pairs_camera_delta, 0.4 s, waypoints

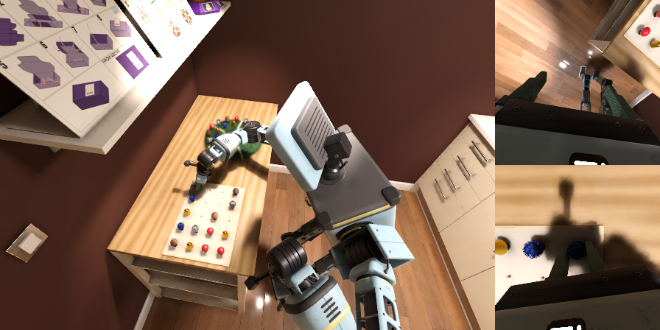R -266 108 1224, -37 64 67, -6 -74 67, 31. L 82 352 677, -3 68 73, -18 -73 66, 110. Base. Camera 1837, 3 -68 -73

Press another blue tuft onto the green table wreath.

R: position x=+2 y=-27 z=-25 rotation rx=+0.0 ry=+0.2 rz=+0.1 grip=-30 | L: position x=+0 y=+0 z=+0 | base forward=+0 left=+0 turn_left=+0.0
